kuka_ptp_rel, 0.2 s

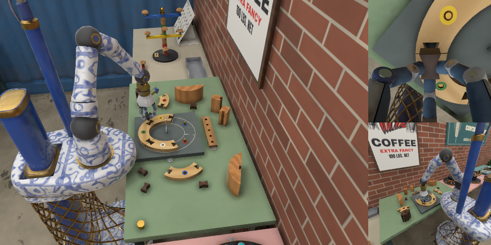R joints -80 30 -32 123 29 34 99, 288 300 97, 0 1 -100, 30 -95 -1, 13, tips 0 -14 146, 14 8 146, -12 7 146. Torso joints 584. Base. Camera 366 -856 1068, 8 74 -67, 99 -12 -2

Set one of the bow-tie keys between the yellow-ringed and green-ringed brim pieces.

PTP_REL {A1 1.97, A2 1.31, A3 1.79, A4 0.69, A5 1.70, A6 -2.26, A7 -2.50}
GRIP(0.2)
SET_thumb({thumb_x 0.0, thumb_y -1.5, thumb_z 1.0})
SET_index({index_x 2.0, index_y 1.5, index_z 3.0})
SET_middle({middle_x -3.0, middle_y 2.0, middle_z 3.0})
